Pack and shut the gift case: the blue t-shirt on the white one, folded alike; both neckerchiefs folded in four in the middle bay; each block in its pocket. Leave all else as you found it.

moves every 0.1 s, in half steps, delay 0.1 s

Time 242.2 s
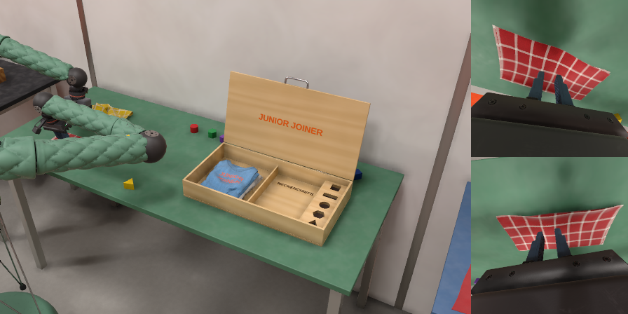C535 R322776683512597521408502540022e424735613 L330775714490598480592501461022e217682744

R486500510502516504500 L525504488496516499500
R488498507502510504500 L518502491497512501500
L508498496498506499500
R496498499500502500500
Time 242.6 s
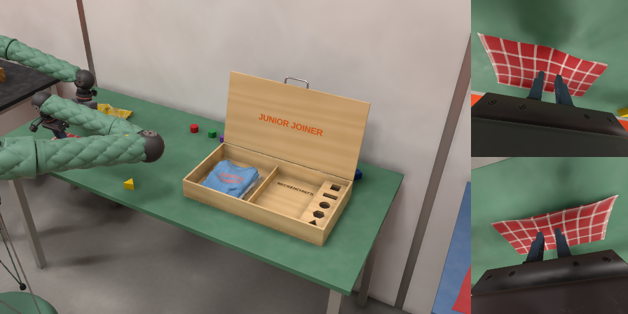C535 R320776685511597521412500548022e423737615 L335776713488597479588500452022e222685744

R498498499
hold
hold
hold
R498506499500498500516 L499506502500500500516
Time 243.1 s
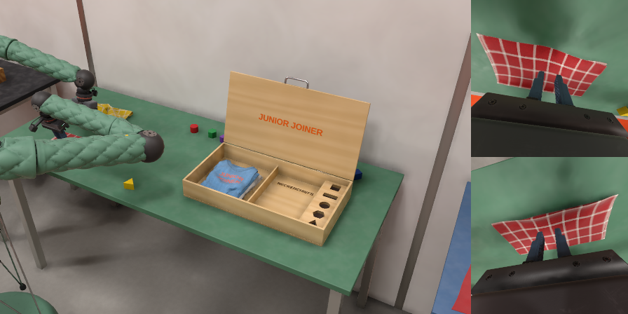C535 R320776685511597521412500548022e423737615 L334776713489597479588500452022e221685744

R499516502 L498516503e514512500
R501528506500498500500 L498530506500498500500
R501538506500496500500 L497538508500496500500
R499544504 L497544505500496500500
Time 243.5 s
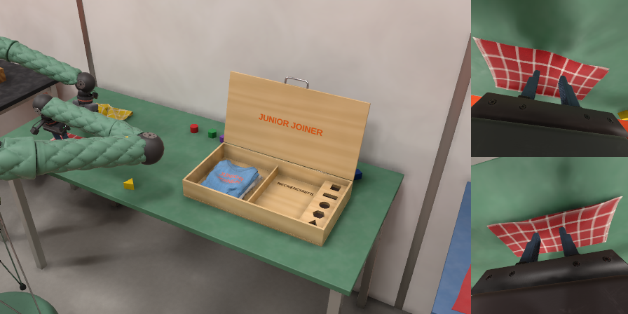C535 R320782686511597521411500546038e422740614 L334782714489597478589500454038e222687744

R501544503500496500500 L498544503500496500500
R500542500 L499542502e516528501
R499542497 L498542499
R498530499 L498530499
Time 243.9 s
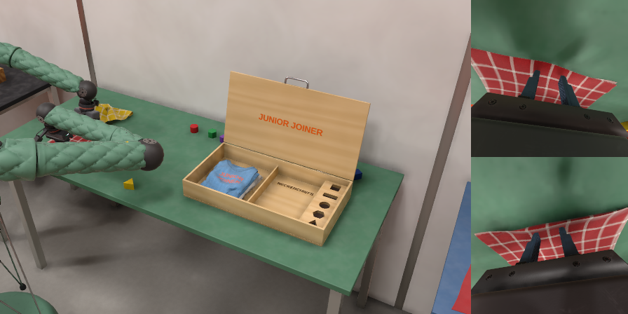C535 R320793687511597521410500545038e422746612 L334793715489597478589500455038e223692745

R498518499 L498518499
hold
L498506499
hold
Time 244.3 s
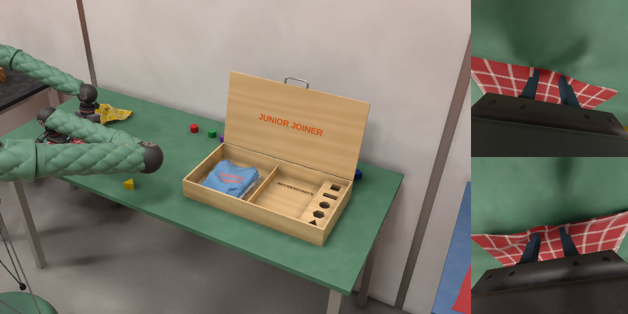C535 R320794687510597522410500545038e422747611 L334794715489597478589500455038e224694745

hold
hold
R498506499500500500497 L498506499500500500497
L498506499500500500496
hold
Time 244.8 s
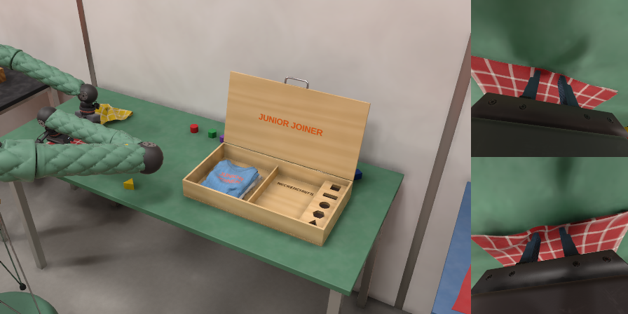C535 R320794687510597522410499544035e422747611 L334794715489597478589500455034e224694745

R499506497498500499497 L498506499501500498497
hold
R498506499498500499497 L497506498500500500497
hold
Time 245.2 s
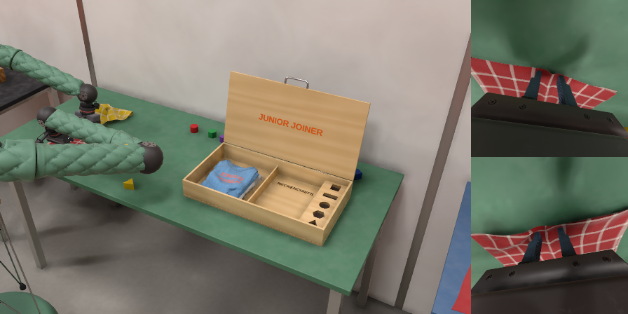C535 R320794687511597521410500544030e422747611 L334794715489597478589500455029e224694745

R499506497500500500497 L499506497500500500497
hold
R498506499500500500497 L498506496500500500497
Re499498502
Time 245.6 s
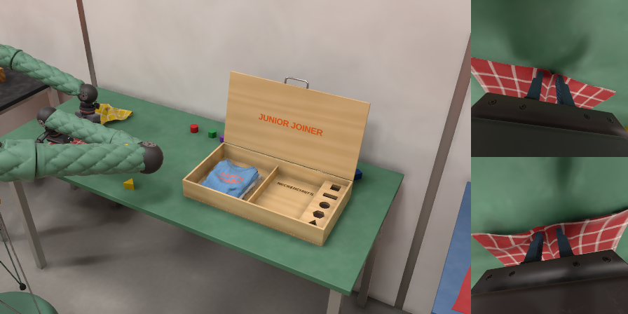C535 R320794687510597522410500544025e422747611 L334794715489597479590500455023e224694745

R498506499500502500497 L497506498500500500497
hold
R498506499500500500497 L497506498498500499497
hold
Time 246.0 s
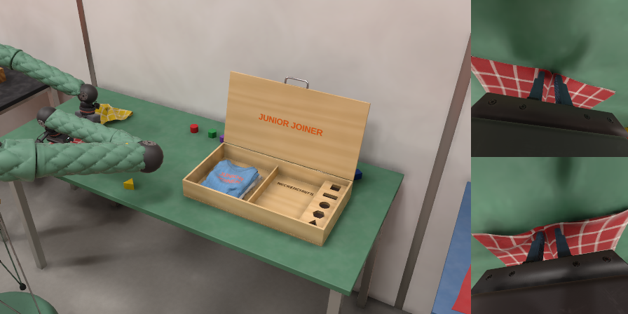C535 R320794687511597522411500545020e422746612 L334794715489597478589500455018e224694745

R498506499500500500497 L497506498500500500497
hold
R499506497500500500497 L499506497500500500497
hold
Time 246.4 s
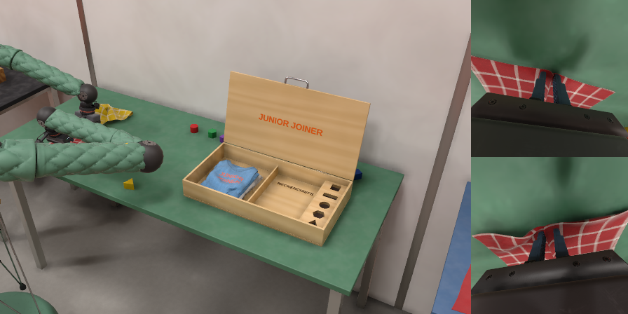C535 R320794687511597522411500545015e422746612 L334794715489597478589500455013e224694745

R498506499500500500497 L498506496500500500497
hold
R497506498497500501497 L498506496500500500497
hold
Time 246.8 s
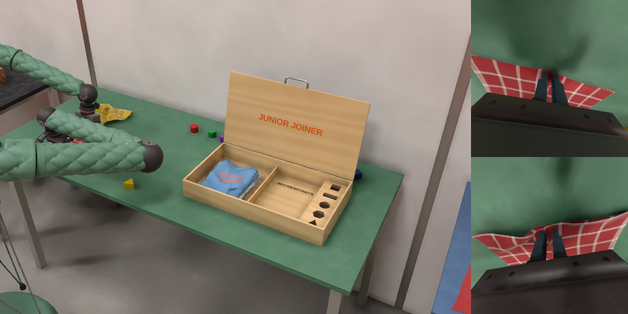C535 R320794687511597522411500545011e422746612 L334794715489597479590500455005e224694745

R498506499500500500500
R498506499500500500497
hold
hold
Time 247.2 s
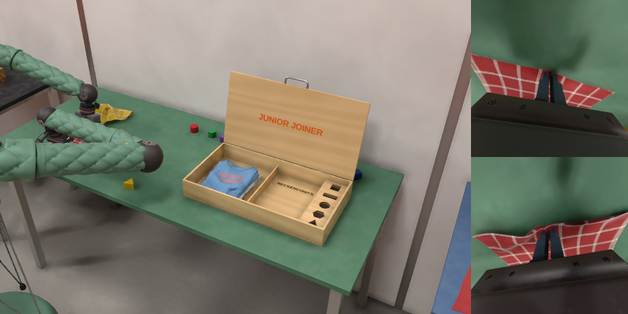C535 R320794687511597521411500545006e422746612 L334794715489597479589500455005e224694745

hold
R497492498500500500497 L497492498498500499497
R497476498 L497476498
R498454499 L499454497e501486498
R499438497 L499436497e502472497
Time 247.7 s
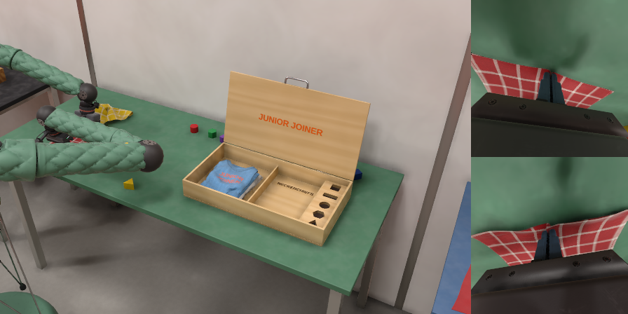C535 R320790687511597521411500545003e422744613 L334790715489597478589500455002e223692745

R498428496 L498426496e498468496
R498424496500500500507 L498424496500500500507e498472496
R501424498500498500500 L500424500500498500500e498476496
R504424501500496500500 L501424503500496500500e498476496
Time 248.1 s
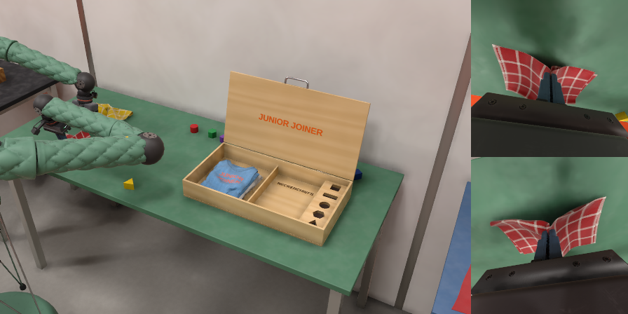C535 R320774687511597522410500544003e423735615 L334774715490597478590500456002e220683744

R508428498500492500500 L502428501500492500500e498478496
R514426497500488500500 L503424502500488500500e499474494
R519426496500486500500 L503426502500486500500e499474494
R524428497500482500500 L506428502500484500500e499476494
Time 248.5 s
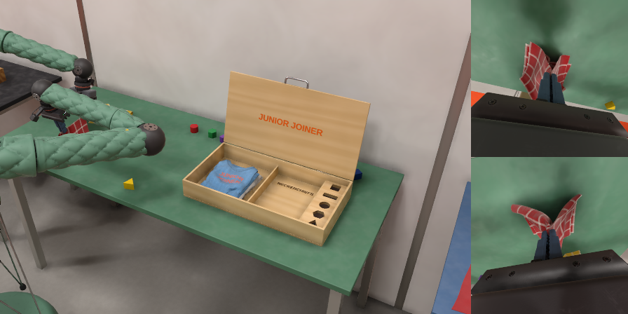C535 R323761687509597522408500538003e426726614 L335760716491597478592500462002e217675742

R527434496500480500500 L508434503500480500500e504476493
R532436495500478500500 L509438504500478500500
R537446495500478500500 L512446501500476500500
R542456494500478500500 L516456498500476500500
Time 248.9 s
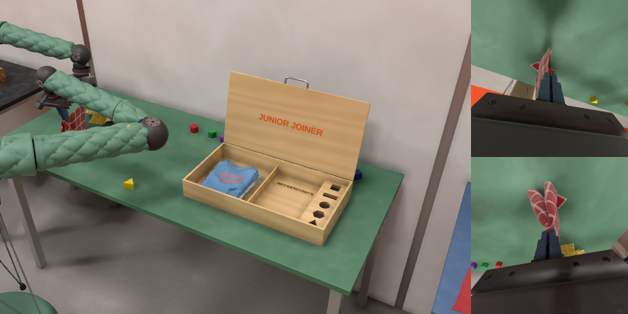C535 R330746686505597524402500522002e430719607 L337746717495597476598500478002e216669741

R543466493500478500507 L520464499500476500500
R546470492500478500500 L521470497500478500500e523488494
R548474493500476500500 L522474495500478500500
R548474493500476500500 L523474494500476500500
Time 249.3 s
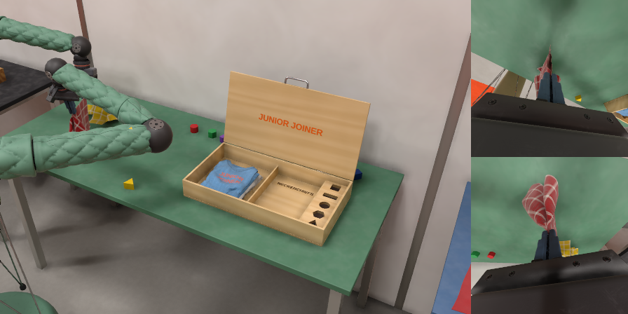C535 R341739685501597524400500504002e435716596 L342739716499597476600500495002e218664739

R548476493501478498500 L522476493500476500500
R547478495501478498500 L521476494500478500500
R548478496500476500500 L523478494501478498500e526490493
R548480496498476499500 L524480492501476498500e526490493
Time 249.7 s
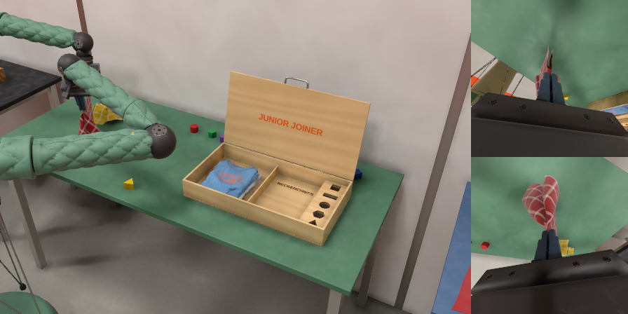C535 R350735684497597524401500489002e439715585 L347735715502597476599500510002e221661738

R549482494498478499500 L523482491500476500500e526492493
R548482496500478500500 L523484491500476500500
R550484497500476500500 L525484490500476500500
R550486497501476498500e508496462 L527486489500478500500
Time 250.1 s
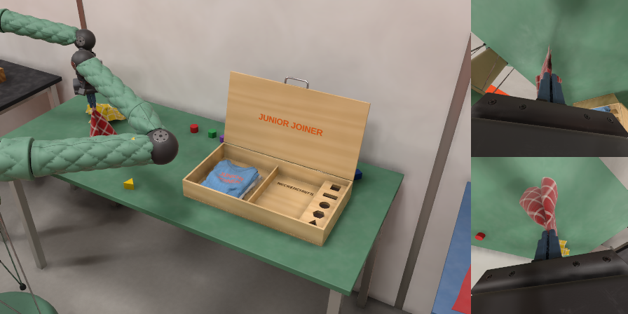C535 R363732683492597523405500470002e441715577 L353731713507597477595500530002e224658736

R552488498501478498500e507496464 L527488489501478498500
R550488497500478500500e505504470 L527488489501476498500
R549492499500478500500 L527490489500476500500
R553492499501476498500 L529492488500478500500
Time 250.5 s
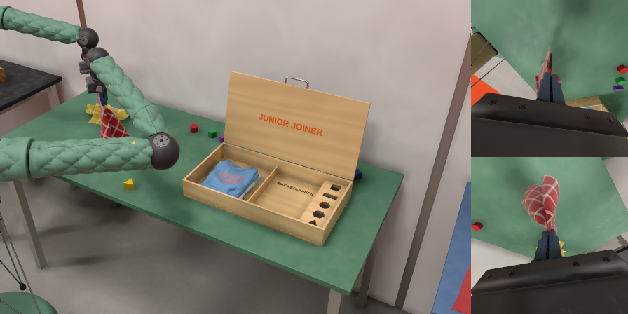C535 R375730683489597522411500454002e442714569 L360730711511597479589500546002e229654734

R553490499499476497500 L530492487501478498500e537494488
R550492500499478497500 L530492487502478497500e536490485
R553492499502478497500 L530490487502476497500e538494487
R553492499502478497500 L533492483502476497500e539496488
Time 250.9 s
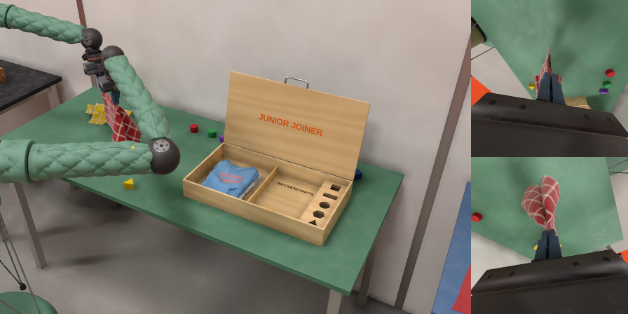C535 R387729683486597520421501439002e443714563 L368728708516597482580499561002e234650731

R553492499502478497500 L535494483502476497500e543494485
R555492500502478497500 L534494484502478497500e544494484
R555494500502478497500 L535494483502478497500e545494482
R555494500502476497500 L537494484502478497500e549492480
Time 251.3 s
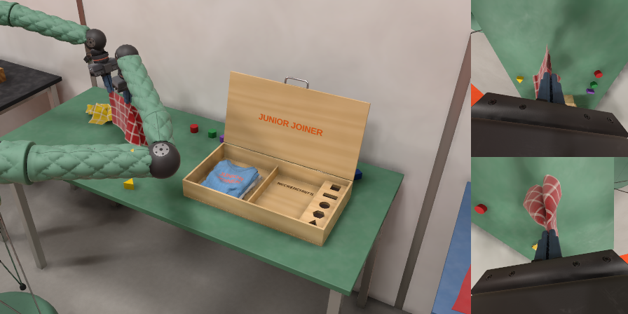C535 R399728684485597519432504427002e444714559 L376728705520597486568496573002e241646727

R555494500503476495500 L538494482504478498500
R554494502505478496500 L538494482505478496500
R549494501504482498500 L535494483505478496500
R543496500502484497500 L532496485502482497500
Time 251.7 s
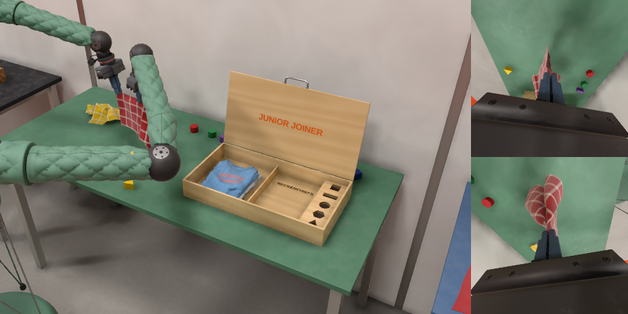C535 R410728684483597519444507417002e444715557 L384727702524597492556493582002e249642721

R532498499502488497500 L522498488501488498500e541500482
R521496502502490497500 L514498493501490498500e533502486
R507496500 L505494496
hold
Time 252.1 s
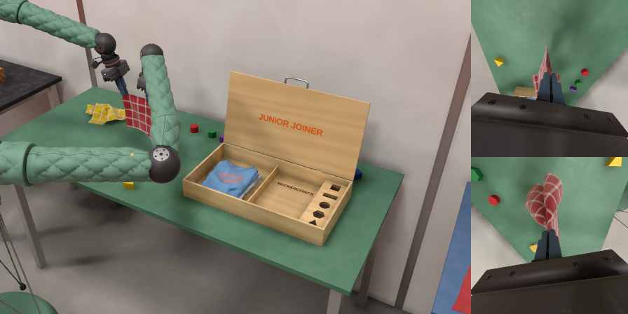C535 R417728684483597519452509413002e444715556 L389728700525597495548491587002e253639718

R497496498500500500500 L496496499
hold
R498496499
hold
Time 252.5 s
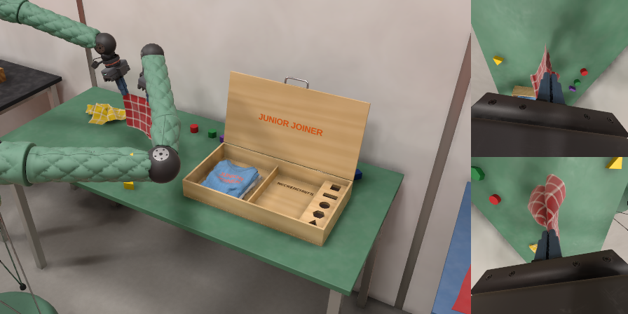C535 R417728684483597519452509413002e444715556 L389727700526597495548491587002e253639718

hold
hold
B500498500
B500495500
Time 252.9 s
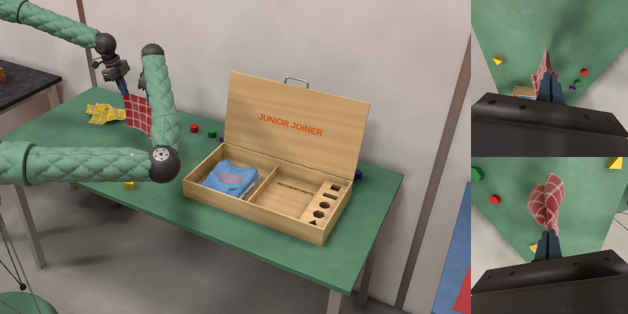C535 R417728684483597519452509413002e444715555 L389727699526597495549492587002e254639718

B500491500
B500487500
B500483500
B500479500
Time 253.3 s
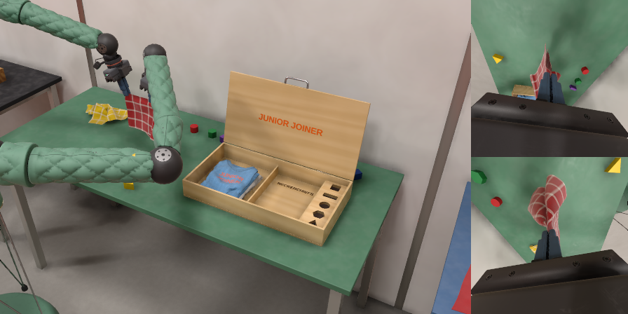C535 R421728682483597519452509413002e448715552 L393727697526597495548491587002e258639715

B500474500
B500471500
B500468500
B500465500
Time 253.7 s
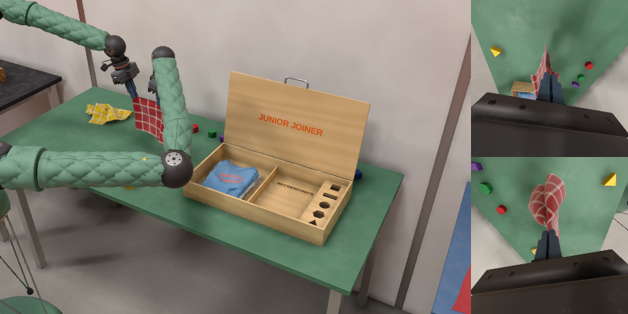C535 R431728676483597519452509413002e459715546 L403727691526597495549492587002e269639709

B500462500
B500459499
B500456499
B500454500
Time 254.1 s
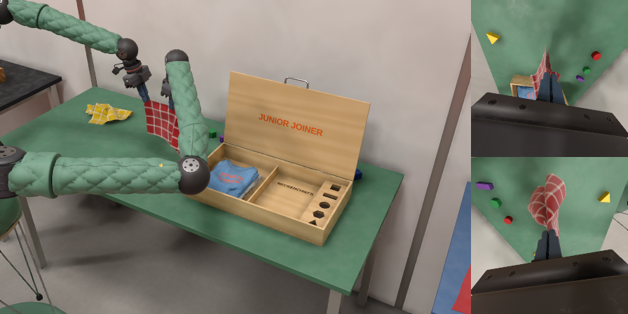C535 R445728667483597519452509413002e474715537 L417727682526597495549492587002e284639700

B500451500
B500450499
B500448499
B500448500
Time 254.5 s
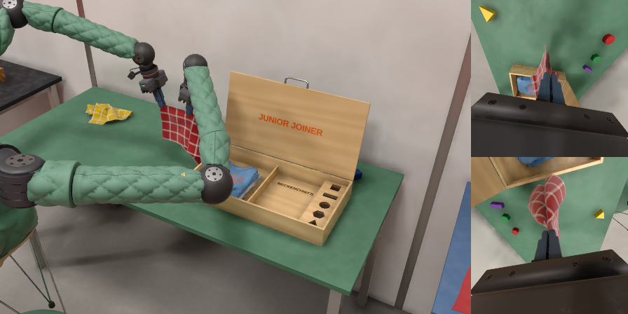C535 R463728656483597519451509413002e492715526 L436727671525597495549491587002e302639689

B500445500
B500447500
B500445499
B500446499
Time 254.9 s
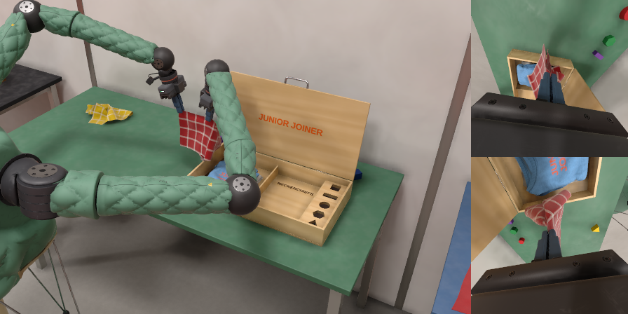C535 R486728642483597519451509413002e512715513 L458727657525597495549491587002e322639676

B500446500
B500446500
B500448500
B500449500
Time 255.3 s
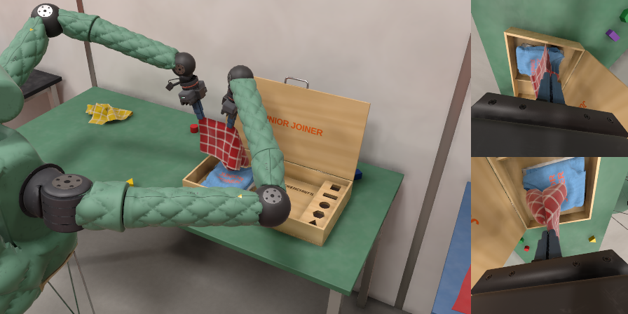C535 R505728630483597519451509413002e532715502 L478727645525597495549491587002e342639665

B500450499
B500452499
B500454500
B500456500
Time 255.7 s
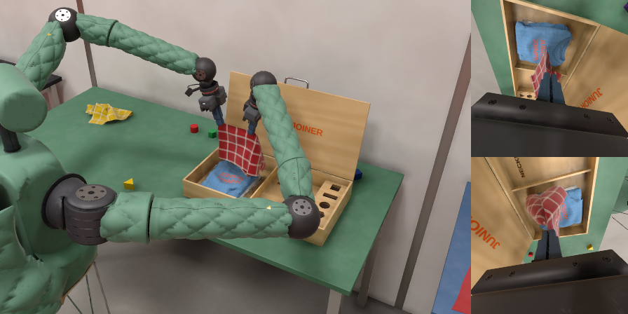C535 R523728619483597519451509413002e550715490 L496727634525597495549491587002e360639654

B500459500
B500461500
B500466500
B500468499
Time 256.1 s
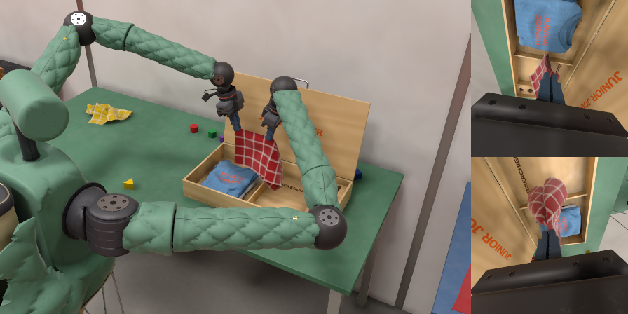C535 R538728610483597519451509413002e564715482 L510728626525597495549492587002e374639645

B500472500
B500476500
B500479500
B500483500
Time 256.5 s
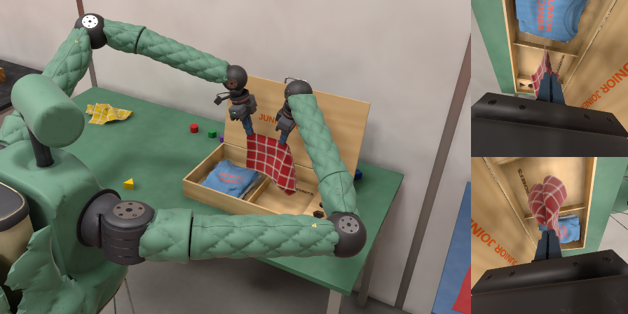C535 R547728604483597519451509413002e573715476 L519727620525597495549491587002e383639639

B500487500
B500491500
B500495500
hold
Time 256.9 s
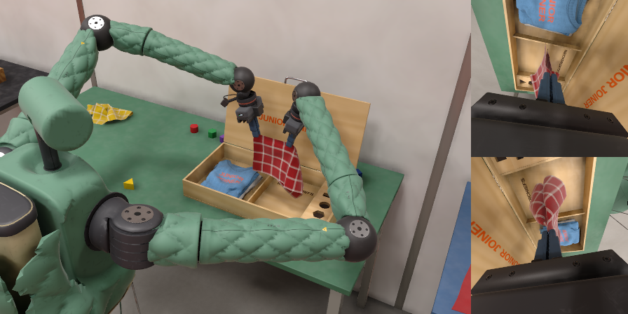C535 R550728602483597519451509413002e576715474 L523727618525597495549492587002e387639637

hold
hold
hold
hold
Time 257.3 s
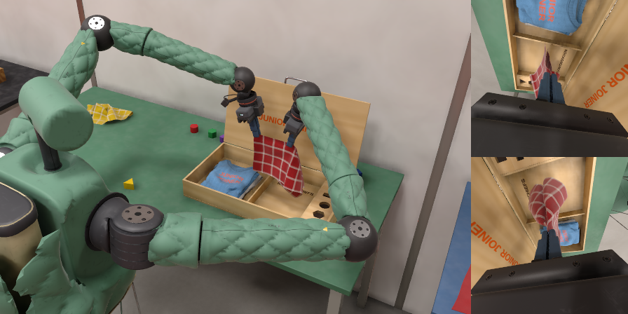C535 R550728602483597519451509413002e576715473 L523727618526597495549492587002e387639637

hold
hold
R496496499
hold
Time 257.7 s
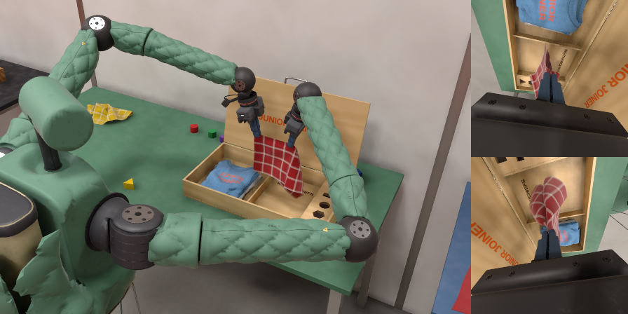C535 R551728602483597519451509413002e576715473 L523727618525597495549492587002e387639637

hold
hold
hold
hold
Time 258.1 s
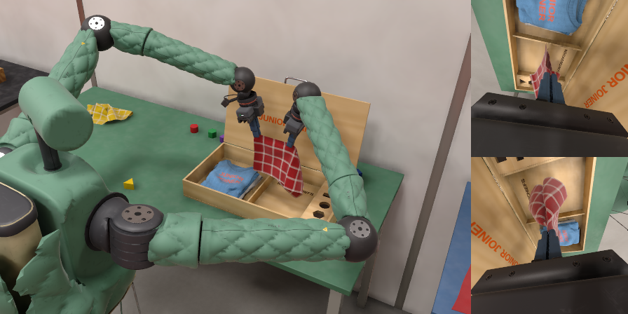C535 R550728602483597519451509413002e576715474 L523727618525597495549492587002e387639637

hold
hold
hold
hold
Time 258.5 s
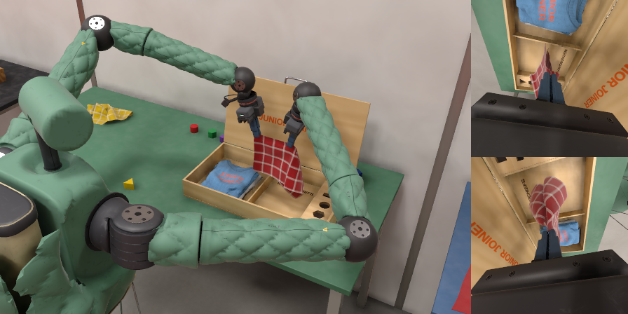C535 R550728602483597519451509413002e576715474 L523727618525597495549491587002e387639637

hold
hold
hold
hold
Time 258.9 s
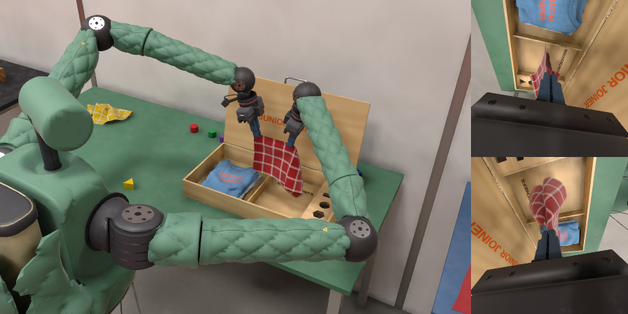C535 R550728602483597519451509413002e576715474 L523727618525597495549492587002e387639637

hold
hold
hold
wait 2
R496482499 L496482499
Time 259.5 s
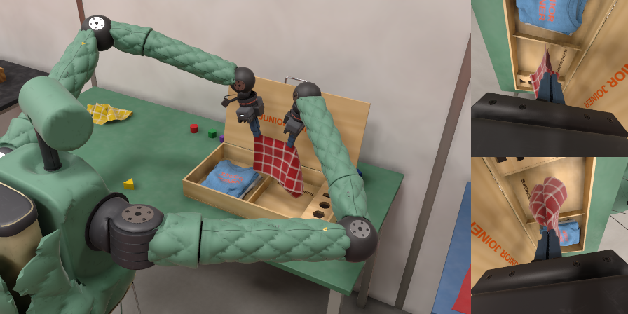C535 R550728602483597519451509413002e576715474 L523727618525597495549491587002e387639637

R496464499 L494466501
R492448502497500501500 L491448503499500502500
R486438507496500502500 L486440507498500503500e499496497
R473440518496500502500 L473442518496500502500e489496502
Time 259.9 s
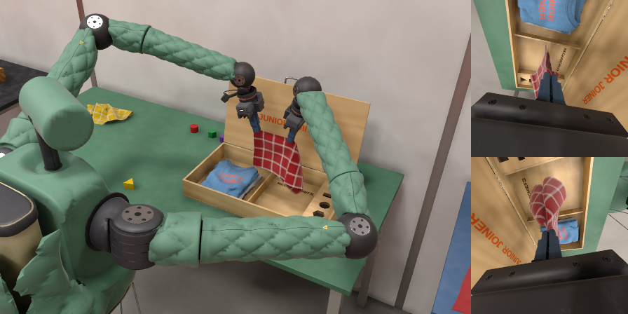C535 R549718603482597518451507413002e576712478 L522718619524597494549493587002e384637636

R461448530493500503500 L460448528495498504500
R449466538 L449466538493500503500
R439482541496500502500 L440482544e461518527
R435490543496500502500 L437492545496500502500e456514523
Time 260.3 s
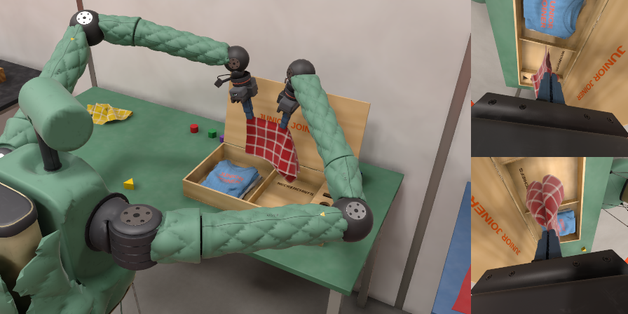C535 R541711609481597515451504413002e575709490 L513711625523597491549497587002e373636640

R435490543 L434490542e456516523
R436492542497500501500 L435492541498500503500e457520525
R436494542 L435494543e456520523
R435494543499498502500 L437496545499500502500e455520521
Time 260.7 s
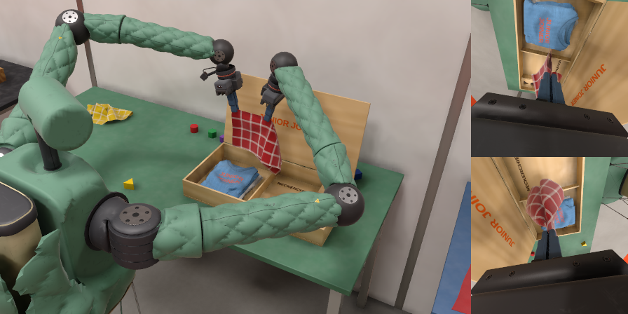C535 R527710619480597512451501413002e572707504 L500710635522597489549499587002e360637644

R435496543 L436496546e453522520
R434498545500500500500e479498565 L434498545e453522520
R434500545e477496564 L432500544e452522518
R435502543 L434504545e455524518
